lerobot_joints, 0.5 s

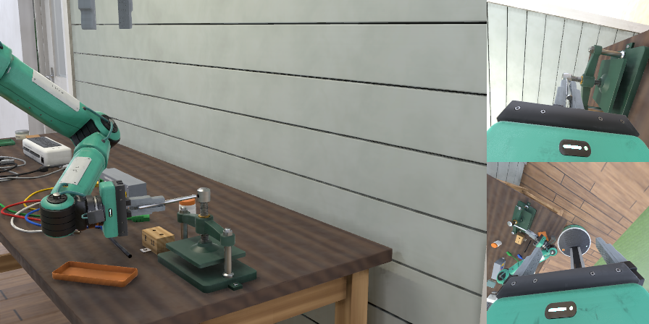R joints 119 13 -93 79 -63 98 -113, 578 9 563, 0 0 -100, 0 -100 0, 110. L joints 38 43 -88 114 -45 -111 14, 530 284 180, 82 58 1, 0 1 -100, 7. Torso joints 783. Camera 1049 -886 560, -26 94 -22, 96 27 -1
{"right_j1.pos": 118.8, "right_j2.pos": 13.2, "right_j3.pos": -93.5, "right_j4.pos": 79.5, "right_j5.pos": -63.0, "right_j6.pos": 98.2, "right_j7.pos": -112.6, "right_grip.pos": 100, "left_j1.pos": 37.8, "left_j2.pos": 42.6, "left_j3.pos": -87.6, "left_j4.pos": 113.6, "left_j5.pos": -44.8, "left_j6.pos": -111.2, "left_j7.pos": 13.7, "left_grip.pos": 6, "t1.pos": 783.4}

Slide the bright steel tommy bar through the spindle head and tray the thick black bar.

{"right_j1.pos": 118.8, "right_j2.pos": 13.2, "right_j3.pos": -93.5, "right_j4.pos": 79.5, "right_j5.pos": -63.0, "right_j6.pos": 98.1, "right_j7.pos": -112.6, "right_grip.pos": 100, "left_j1.pos": 34.1, "left_j2.pos": 43.0, "left_j3.pos": -82.5, "left_j4.pos": 113.2, "left_j5.pos": -46.9, "left_j6.pos": -108.0, "left_j7.pos": 11.9, "left_grip.pos": 0, "t1.pos": 783.2}
